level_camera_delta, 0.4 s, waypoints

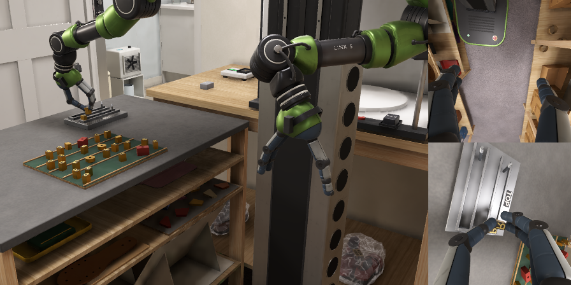R -436 461 1558, 44 89 13, 88 -40 -23, 10, tips 0 -14 145, 12 10 145, -12 16 147. L 161 394 846, 0 100 0, 73 0 -68, 126, tips 0 75 145, 12 -74 147, -12 -74 147. Base. Camera 533, 0 36 93, 100 0 0

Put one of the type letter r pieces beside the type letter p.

R496504502496498498490t500502499i500500500m500494498 L500500500500500500500 B500500500
